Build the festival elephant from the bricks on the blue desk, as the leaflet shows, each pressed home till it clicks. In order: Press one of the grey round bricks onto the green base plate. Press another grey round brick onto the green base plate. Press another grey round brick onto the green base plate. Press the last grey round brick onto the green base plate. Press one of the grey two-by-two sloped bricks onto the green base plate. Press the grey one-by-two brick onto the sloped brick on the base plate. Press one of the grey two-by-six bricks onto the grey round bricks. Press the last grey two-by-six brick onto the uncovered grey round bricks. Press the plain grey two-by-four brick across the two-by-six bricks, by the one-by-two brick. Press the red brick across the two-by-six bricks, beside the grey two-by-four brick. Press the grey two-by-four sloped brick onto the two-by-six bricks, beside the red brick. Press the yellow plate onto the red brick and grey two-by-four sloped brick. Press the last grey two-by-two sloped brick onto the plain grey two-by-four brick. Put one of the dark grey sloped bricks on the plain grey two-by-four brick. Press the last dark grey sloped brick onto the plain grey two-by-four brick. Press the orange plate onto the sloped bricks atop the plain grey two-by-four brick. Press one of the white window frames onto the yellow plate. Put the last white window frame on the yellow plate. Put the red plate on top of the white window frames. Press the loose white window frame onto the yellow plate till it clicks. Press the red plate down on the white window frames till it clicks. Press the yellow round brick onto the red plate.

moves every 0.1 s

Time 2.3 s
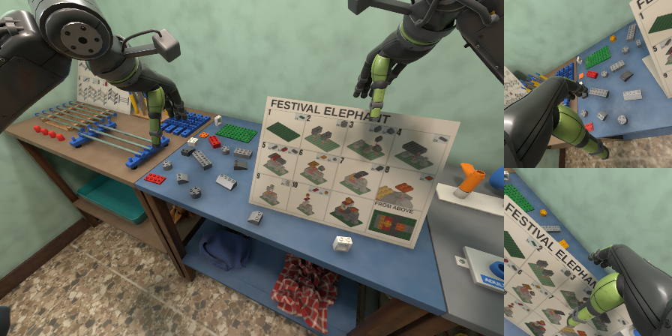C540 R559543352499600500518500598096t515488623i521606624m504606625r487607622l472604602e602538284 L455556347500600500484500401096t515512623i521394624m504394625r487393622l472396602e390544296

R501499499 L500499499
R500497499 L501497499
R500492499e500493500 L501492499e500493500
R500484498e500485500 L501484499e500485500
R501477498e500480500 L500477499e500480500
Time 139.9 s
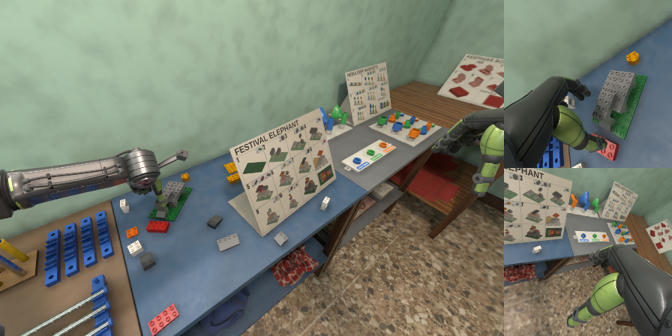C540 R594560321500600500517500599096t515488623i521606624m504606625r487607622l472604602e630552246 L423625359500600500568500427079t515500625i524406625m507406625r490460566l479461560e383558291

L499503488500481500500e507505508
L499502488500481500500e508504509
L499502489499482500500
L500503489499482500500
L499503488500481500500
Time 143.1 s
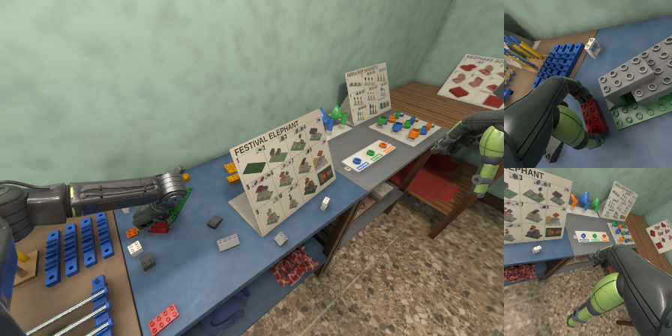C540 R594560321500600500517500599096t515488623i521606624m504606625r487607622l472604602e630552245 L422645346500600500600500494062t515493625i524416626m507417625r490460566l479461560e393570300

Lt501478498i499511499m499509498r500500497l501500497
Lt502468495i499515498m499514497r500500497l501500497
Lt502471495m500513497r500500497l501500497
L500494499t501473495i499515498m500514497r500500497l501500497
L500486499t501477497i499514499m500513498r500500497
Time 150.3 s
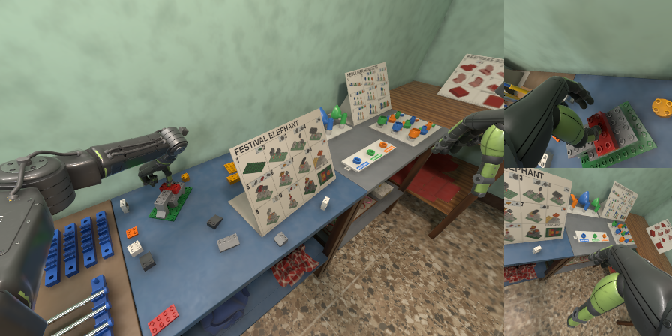C540 R594560321500600500517500599096t515488623i521606624m504606625r487607622l472604602e630552245 L417630380500600500599500484039t515480624i523426625m506426625r490460566l479461560e407564310

L500511499
L500514498
L499517498t500502501
L499518498
L498520498t501504502
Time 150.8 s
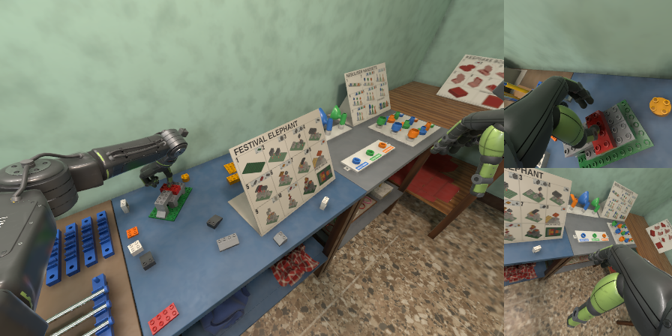C540 R593560321499600500517500599096t515488623i521606624m504606625r487607622l472604602e629553247 L417632382502600501599498484037t513478623i523425625m506425625r490460566l479461560e407565312

Lt502505502
L498518498t503506502
L498512498t503506502
L499504498t503507503
L500496498
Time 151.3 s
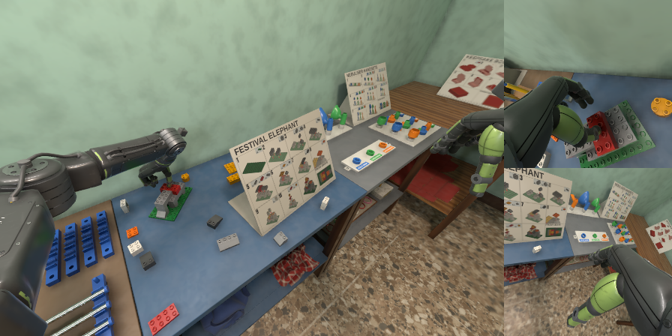C540 R593560321500600500517500599096t515488623i521606624m504606625r487607622l472604602e630552246 L417631380502600500599498484040t515480625i523425625m506425625r490460566l479461560e406565311

L501489499t502506502
L500489499
Lt500499499
Lt499496498
hold
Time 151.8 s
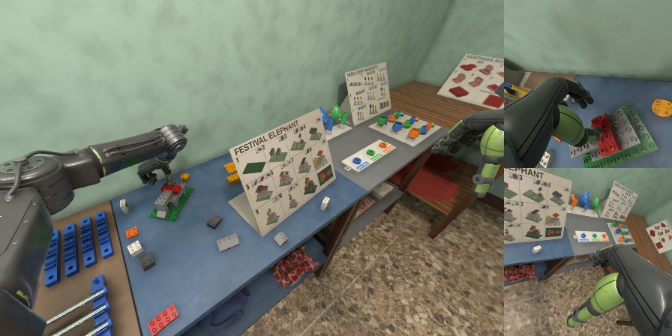C540 R594560321500600500517500599096t515488623i521606624m504606625r487607622l472604602e630552245 L417628380500600500599500484042t516483625i523425625m506425625r490460566l479461560e406564310

L500499499
L500499499
L501494498500501500500t499512500i500487500m500487500
L502487497500503500500t499519500i500480500m500481500
L505484495501507500500
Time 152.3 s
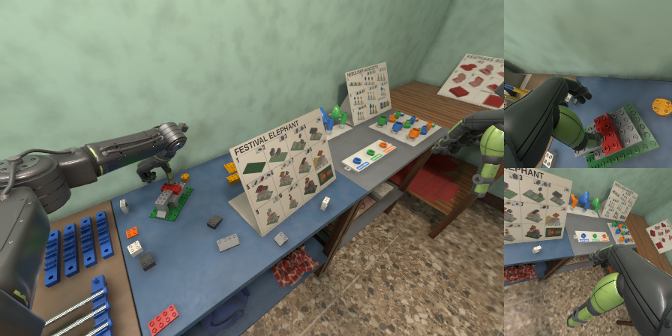C540 R594560321500600500517500599096t515488623i521606624m504606625r487607622l472604602e630552245 L418625379500600500598500481070t515495624i524410626m507411625r490460566l479461560e405563310

L510487491501512500500t500509500i500492500m500492500e488490493
L513491489500515500500
L515495488499518500500
L516498487499519500500
L515498487500519500500
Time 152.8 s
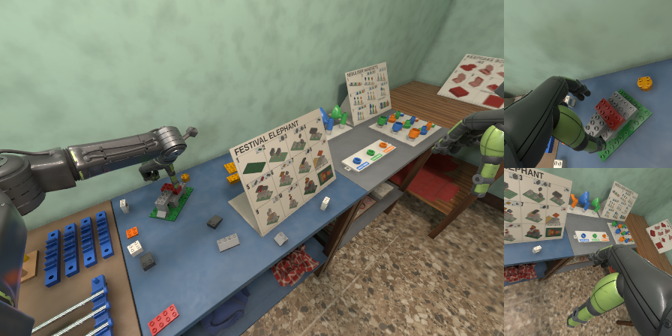C540 R594560321500600500517500599096t515488623i521606624m504606625r487607622l472604602e630552245 L426622373500600500587500451080t515501624i524406626m507406625r490460566l479461560e399559305

L515499487500518500500
L516500488500518500500
L516501487500519499500
L516501487500519499500
L515501487500519500500e492497493
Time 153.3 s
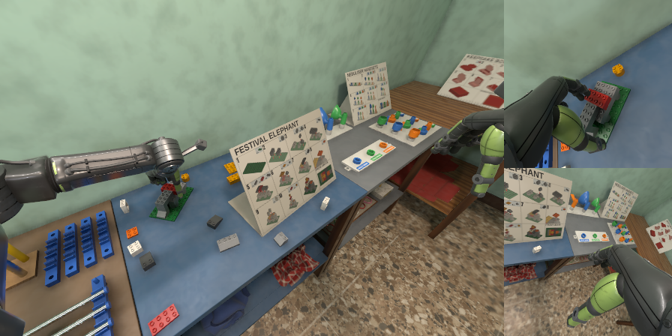C540 R594560321500600500517500599096t515488623i521606624m504606625r487607622l472604602e630552245 L435623367500600500565500424080t515501624i524406626m507406625r490460566l479461560e393559301

L515501488500519500500
L516501488500518500500
L516502487500518500500
L515501487500519500500
L515501487500519499500
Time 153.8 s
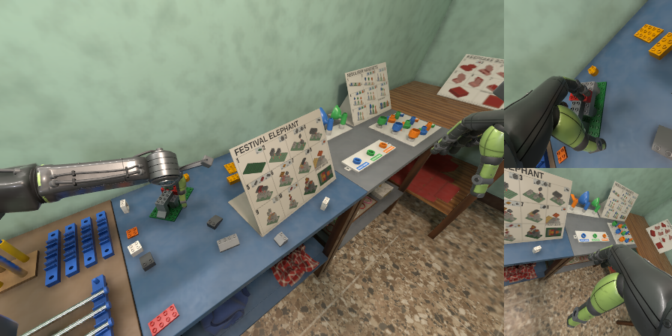C540 R594561321500600500517500599096t515488623i521606624m504606625r487607622l472604602e630552245 L443624361500600500535500406080t515501624i524406626m507406625r490460566l479461560e389559297

L516501487500519499500
L516501487500519500500
L516501487500519500500
L515501487500518500500e496497496
L515501487500518500500
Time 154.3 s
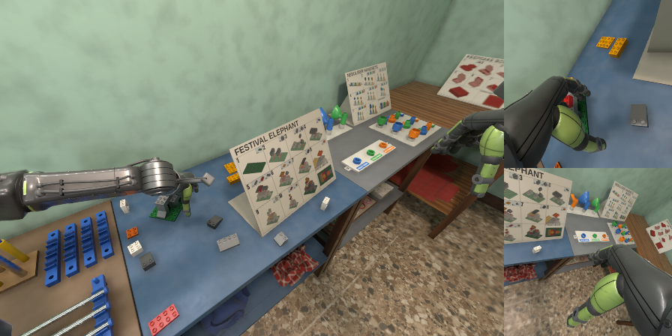C540 R594560321500600500517500599096t515488623i521606624m504606625r487607622l472604602e630552245 L452625354499600500501500400080t515501624i524406626m507406625r490460566l479461560e386559294

L516501487500519500500
L516501487500519499500
L515501487500518499500
L515501488500519500500
L516501488500519500500
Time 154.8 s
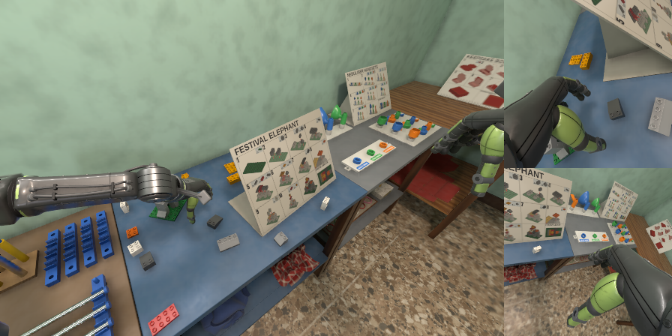C540 R594560321500600500517500599096t515488623i521606624m504606625r487607622l472604602e630552246 L460626348500600500466500406080t515501624i524406626m507406625r490460566l479461560e385559293

L516501487500518500500
L516502487500519500500e501496502
L516502487500519500500
L516501488500518499500
L516502487500518499500
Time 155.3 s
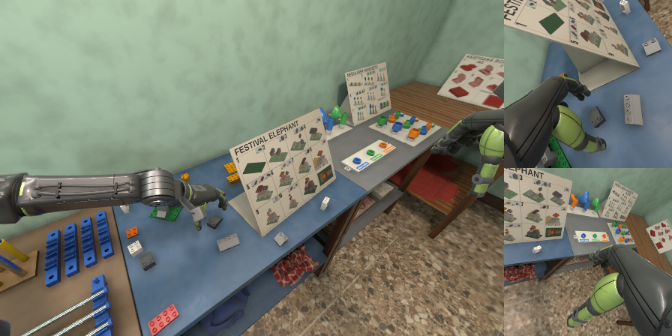C540 R594560321500600500517500599096t515488623i521606624m504606625r487607622l472604602e630552246 L469627341500600500436500423080t515501624i524406626m507406625r490460566l479461560e386558294

L515502487500519500500
L515503487500519500500
L516505488500519500500
L515506488500517500500
L513508489500515500500
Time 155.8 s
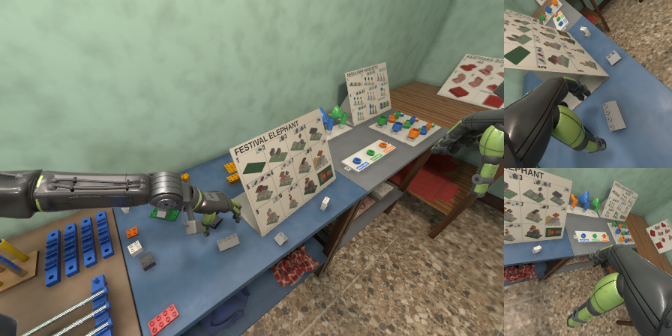C540 R594560321500600500517500599096t515488623i521606624m504606625r487607622l472604602e630552245 L478630335500600500414500449080t515501624i524406626m507406625r490460566l479461560e389558297

L510510491500512500500e507498508
L507511494500509500500
L504509496500505500500
hold
hold
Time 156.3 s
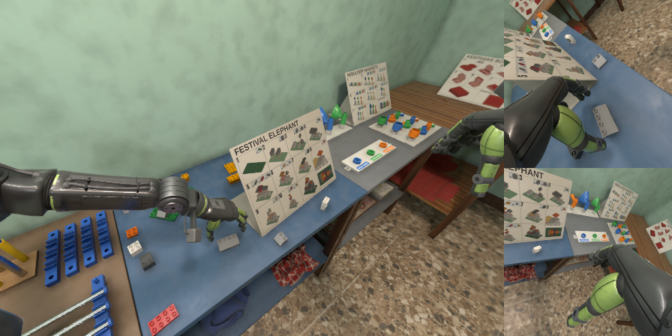C540 R594560321500600500517500599096t515488623i521606624m504606625r487607622l472604602e630552245 L480635333499600500409500459080t515501624i524406626m507406625r490460566l479461560e392558300

L499499499500500499500
hold
hold
L498508498
L498516497
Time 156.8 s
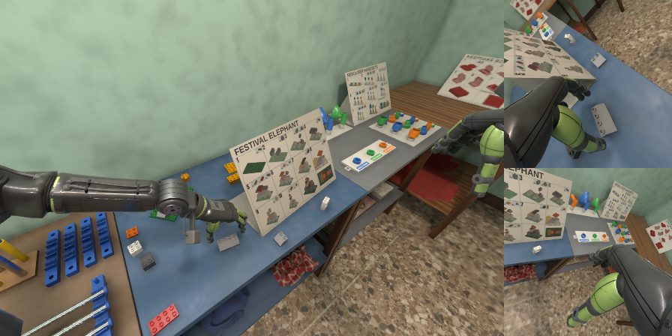C540 R594560321500600500517500599096t515488623i521606624m504606625r487607622l472604602e630552246 L480637332500600500409500459080t515501624i524406626m507406625r490460566l479461560e392559300

L498519498
L499518499
L499515499
L500510499
L500505499
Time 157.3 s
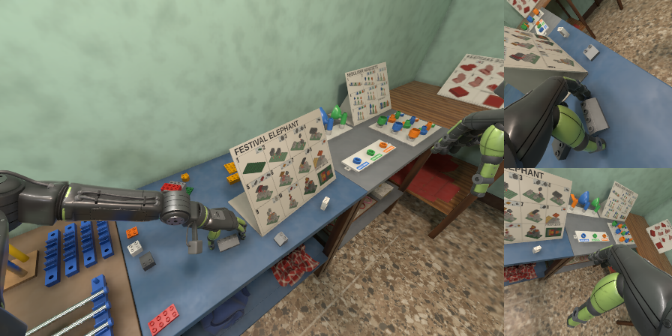C540 R594560321500600500517500599096t515488623i521606624m504606625r487607622l472604602e630552245 L480645332500600500409500459080t515501624i524406626m507406625r490460566l479461560e393564301

L500502500
L500501499
L499500499
hold
hold
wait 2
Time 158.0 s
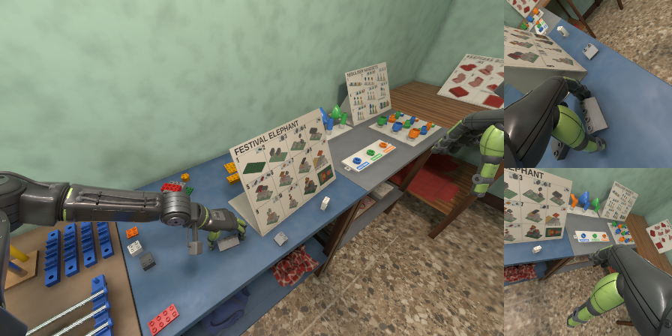C540 R594560321500600500517500599096t515488623i521606624m504606625r487607622l472604602e630552246 L480646332500600500409500459080t515501624i524406626m507406625r490460566l479461560e393564301

L500499499t500488500i500511500m500512500
hold
Lt500490500i500510500m500506500
Lt501494500i500501500m500503500r500500499l500500499
Lt501483499i499506500m500508499r500500497l500500497
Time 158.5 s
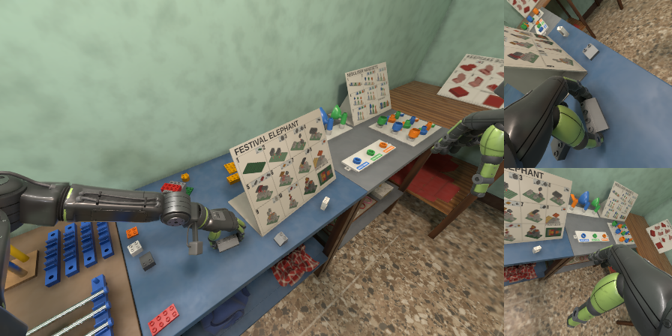C540 R594560321500600500517500599096t515488623i521606624m504606625r487607622l472604602e630552245 L480646332500600500409500459060t515491625i524415626m507415625r490460565l479461559e393564301

Lt502472496i499512499m499514497
L500494499t501474496r500500497l501499497
L499484499i499514499m500515497r500500497l501499498
L495477501500497500500t501478497i500512499m500514498l501499498
L488475502500491500500t500480497i500511499m500512498r500500497l500500498
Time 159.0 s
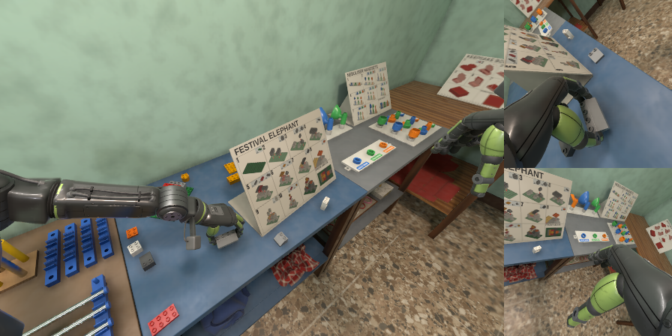C540 R594560321500600500517500599096t515488623i521606624m504606625r487607622l472604602e630552245 L478639332500600500410500455058t515490625i524416626m507417625r490460561l479460555e392562300

L480479503500486500500t500482498i500509500m500510499l500500498
L476484504500483500500t500483498i499508499r500499497l500500498
L475488504500482500500t501485499i499507500m499509499l500499498
L475491504500482500500t501486499i499506500m499508499l500499498
L474492504500482500500t501486499r500499499e488496484
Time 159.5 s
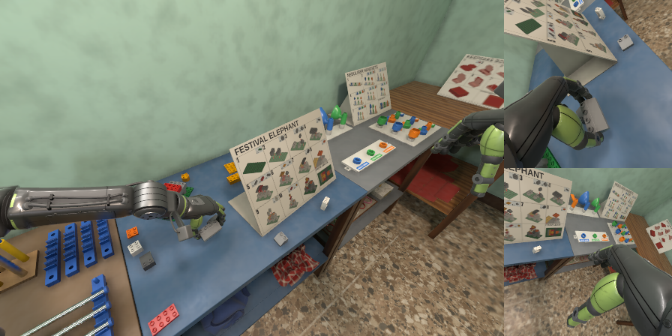C540 R594560321500600500517500599096t515488623i521606624m504606625r487607622l472604602e630552246 L466632335500600500429500430059t515490625i523416626m506417625r490459557l478459552e383561290

L475493504500482500500t500487499l500499499
L475494504500482500500t500486499r499499499
L475495504500482500500r499499499
L475494504500481500500
L475494504500481501500
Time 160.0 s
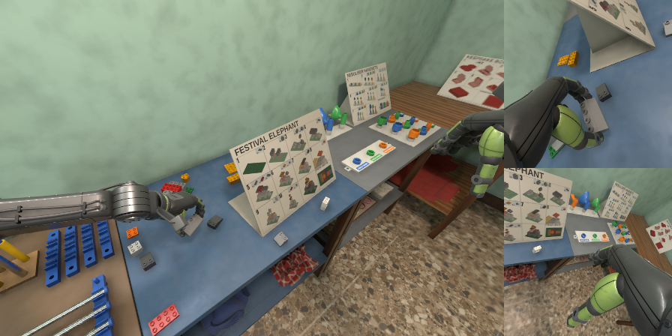C540 R594561321500600500517500599096t515488623i521606624m504606625r487607622l472604602e630553246 L453630338501600500457500410059t515490625i523416626m506416625r490458556l478458551e377560282

L475495504500482501500
L475494504500482500500
L475494504500482500500
L475495504500482500500
L475494505500482500500
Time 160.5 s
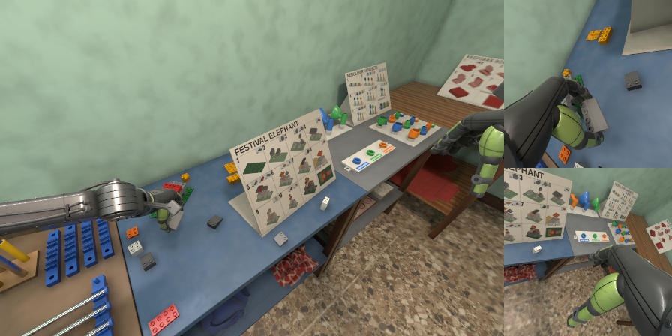C540 R594561321500600500517500599096t515488623i521606624m504606625r487607622l472604602e630553246 L439627341500600500490500401059t515490625i523416626m506416625r490458556l478458551e374560276

L475494505500482500500
L476494504500482500500
L475494504500481500500
L475494504500481501500
L475494504500482501500
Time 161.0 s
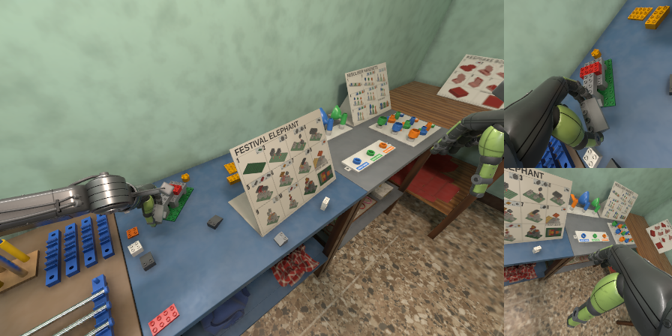C540 R594561321500600500517500599096t515488623i521606624m504606625r487607622l472604602e630553246 L426625343500600500524500403059t515490625i523416626m506416625r490458556l478458551e373559273

L476494504500482500500
L475494504500482500500
L475494504500482500500
L476494504500482500500
L476494504500482500500
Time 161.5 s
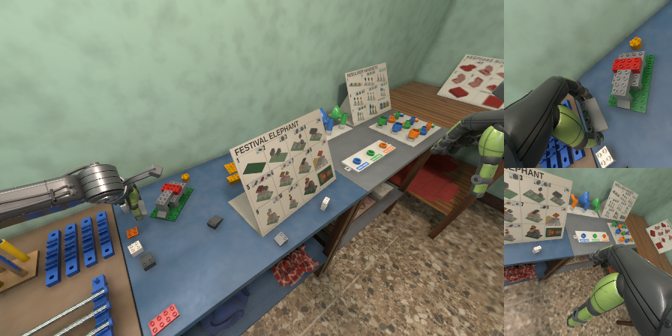C540 R594561321500600500517500599096t515488623i521606624m504606625r487607622l472604602e630553246 L413622346501600500555500417059t515490625i523416626m506416625r490458556l478458551e372559272

L475494504500482501500
L475494504500481501500
L476494504500481500500e501496505
L476494504500482500500
L477494504500483500500
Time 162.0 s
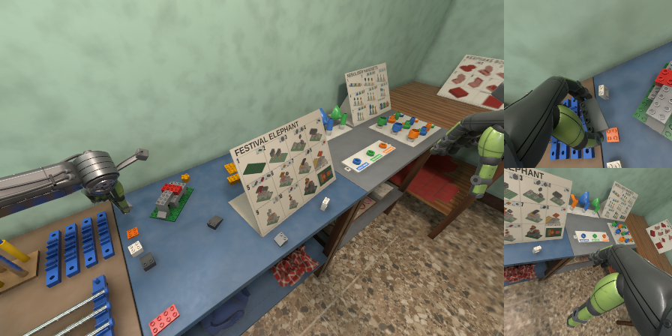C540 R594561321500600500517500599096t515488623i521606624m504606625r487607622l472604602e630553245 L399620349500600500580500440059t515490625i523416626m506416625r490458556l478458551e373558274

L479495503500485500500
L483495502500487500500
L489496501500491501500
hold
L499499500
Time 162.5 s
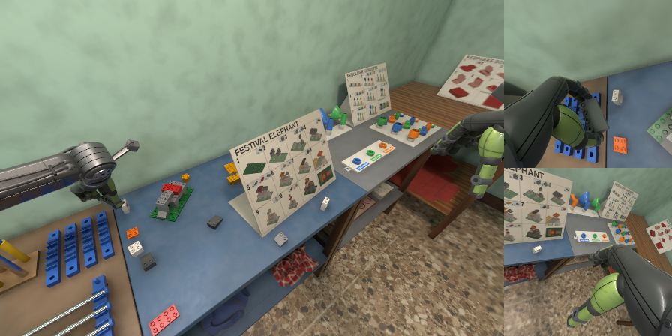C540 R594561321500600500517500599096t515488623i521606624m504606625r487607622l472604602e630553245 L393618350500600500589500454059t515490625i523416626m506416625r490458556l478458551e374558275

hold
hold
B502498500
B508492500
B517483500
B526474500
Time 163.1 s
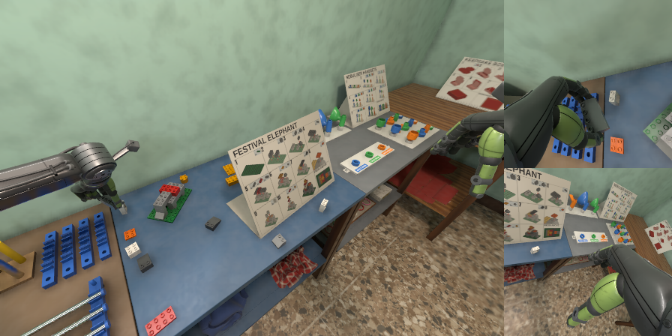C540 R594560321500600500517499599096t515488623i521606624m504606625r487607622l472604602e632553247 L394619351500600500589500454059t515490625i523416626m506416625r490458556l478458551e376558277

B533467500
B538461500
Lt499486498m500508498r500499499 B543456500
B546454500
L500499499 B546454500
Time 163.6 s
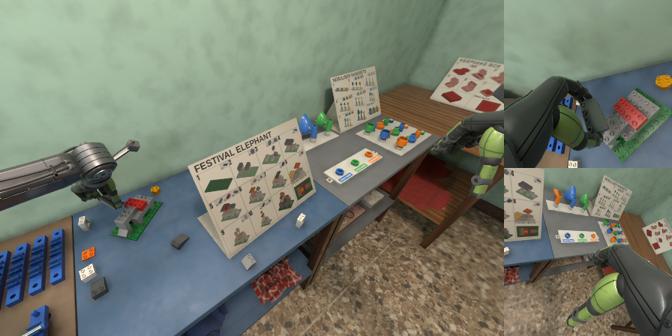C540 R594561321500600500517500599096t515488623i521606624m504606625r487607622l472604602e630553246 L393618350500600500589500454059t514490624i523416626m506417625r490457556l478458551e374558276

B544456500
B542458500
Lt501487500 B536463500
B530469500
B522477500
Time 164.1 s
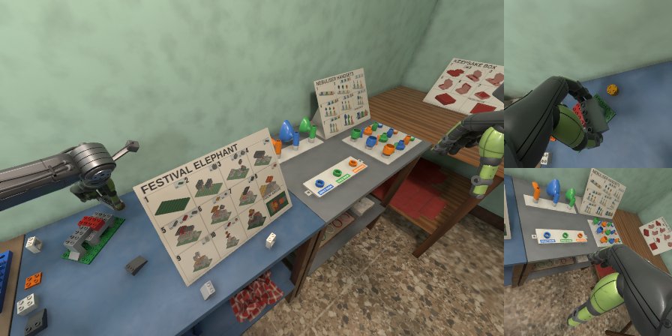C540 R593561320499600500517500599096t515488623i521606624m504606625r487607622l472604602e629553244 L392618349499600499589500454059t514491624i523417626m506417625r490457556l478458551e373558274

Lt501485499 B513487500
Lt501484499m500508499 B505495500
Lt501483499i500507500
Lm500509499
Li500507499
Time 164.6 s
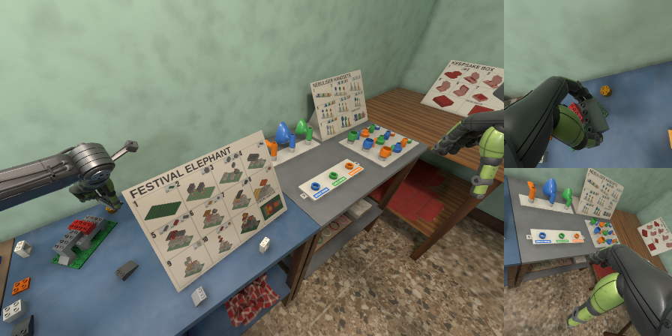C540 R593560320500600500517500599096t515488623i521606624m504606625r487607622l472604602e631553245 L393618350500600500589500454059t514490625i524416626m506416625r490457556l478458551e374558275

Lt502484498
L502499501500500500500
hold
hold
L498499498t501486499i499506500m500508499
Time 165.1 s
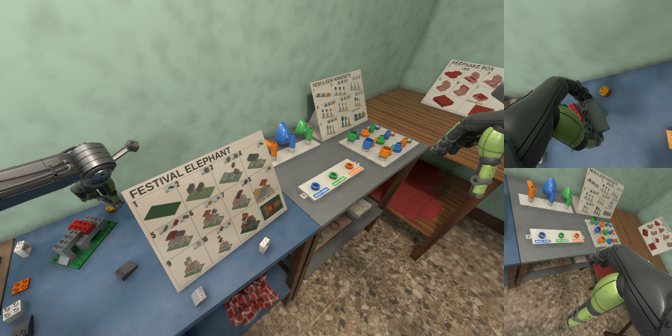C540 R594561321500600500517500599096t515488623i521606624m504606625r487607622l472604602e630553245 L393619350500600500589500454059t515490624i524417625m507417625r490457556l478458551e374558275

R500499499 L489499497500496500500t500487499i499505500m500507499
L477500495500491500500t500488499
L465501493500487500500i500505500
L458503492500485500500
L462509492501486500500
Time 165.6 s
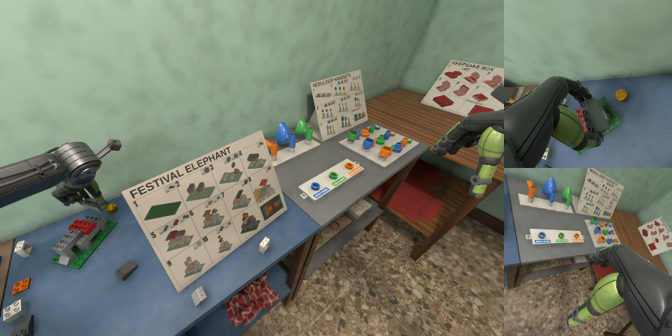C540 R594561321500600500517500599096t515488623i521606624m504606625r487607622l472604602e630553245 L379620348500600499595500470059t515491624i524416625m507417625r490457556l478458551e372558271

L471517494501490500500
L484519496500494500500
L494516498
L500509499
hold
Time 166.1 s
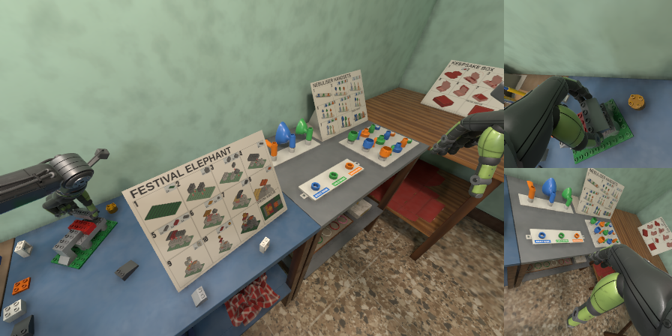C540 R594561321500600500517500599096t515488623i521606624m504606625r487607622l472604602e630553245 L371628346501600500598499480059t515491624i524416625m507417625r490457556l478458551e372559271

L501499499
hold
hold
L500502500499500501500
L500504501498501502500
L501506500499501502500
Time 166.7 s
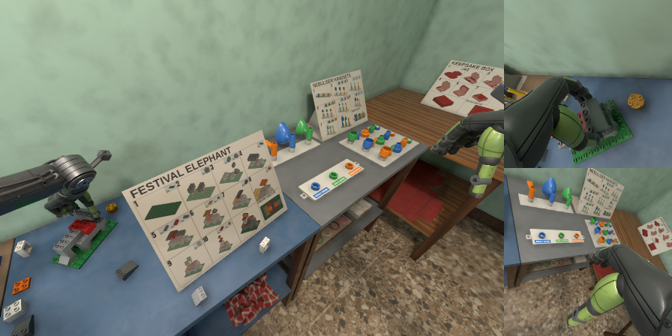C540 R594561321500600500517500599096t515488623i521606624m504606625r487607622l472604602e630553246 L371629347499600498598501480059t515491624i524416625m507417625r490457556l478458551e373560272

L501506498
L500505497
L500504498
L500504498
L500504499
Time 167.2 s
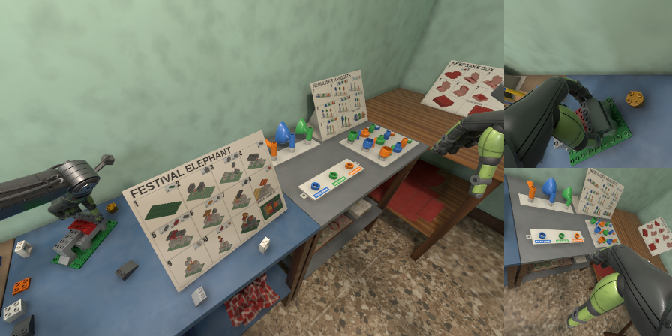C540 R594561321500600500517500599096t515488623i521606624m504606625r487607622l472604602e630553245 L371633346498600498598501479059t515491624i524416625m507417625r490457556l478458551e373560273

L500503500
L501502500
L501502499
L500502499
L500501499
